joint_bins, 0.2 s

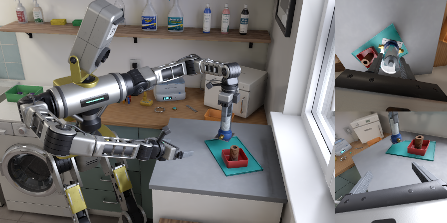R joints 95 4 -114 90 4 16 -95, 360 226 97, -17 90 -39, 98 19 0, 110. L joints -26 94 40 98 96 -103 33, 359 486 154, 0 -1 -100, -38 93 -1, 46. Torso joints 350. Base. Camera 1247 -472 851, -72 52 -46, 59 81 0

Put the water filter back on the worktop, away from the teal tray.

128 128 128 128 128 128 128 255 126 129 122 95 122 133 95 78 128 128 128 128
